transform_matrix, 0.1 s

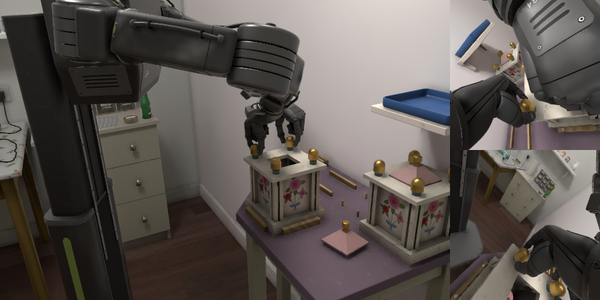R 350 52 177, 2 -2 -100, -51 86 -3, 13, tips 12 23 104, 12 59 106, 5 36 62, -9 33 55, -18 33 50. L 438 101 178, -2 1 -100, -78 63 2, 12, tips 13 -23 104, 13 -59 105, 6 -36 61, -9 -33 55, -18 -33 50. Base. Camera 352 -877 555, -8 92 -37, 100 6 -6
right matrix: -0.857 -0.514 0.016 0.350 -0.515 0.857 -0.023 0.052 -0.001 -0.028 -1.000 0.177; gripper: 0.013; thumb: 0.012 0.023 0.104; index: 0.012 0.059 0.106; middle: 0.005 0.036 0.062; ring: -0.009 0.033 0.055; little: -0.018 0.033 0.050
left matrix: -0.625 -0.780 -0.016 0.438 -0.780 0.625 0.009 0.101 0.003 0.019 -1.000 0.178; gripper: 0.012; thumb: 0.013 -0.023 0.104; index: 0.013 -0.059 0.105; middle: 0.006 -0.036 0.061; ring: -0.009 -0.033 0.055; little: -0.018 -0.033 0.050
base: 0.000 0.000 0.000

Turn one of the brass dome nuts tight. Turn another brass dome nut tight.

right matrix: -0.925 -0.380 0.004 0.349 -0.380 0.925 -0.007 0.054 -0.001 -0.008 -1.000 0.179; gripper: 0.000; thumb: 0.014 0.037 0.100; index: 0.015 0.043 0.101; middle: 0.005 0.036 0.059; ring: -0.008 0.034 0.052; little: -0.017 0.033 0.047
left matrix: -0.734 -0.679 -0.001 0.441 -0.679 0.734 0.004 0.101 -0.002 0.004 -1.000 0.178; gripper: 0.000; thumb: 0.014 -0.035 0.101; index: 0.014 -0.048 0.102; middle: 0.006 -0.037 0.060; ring: -0.009 -0.034 0.054; little: -0.018 -0.033 0.049
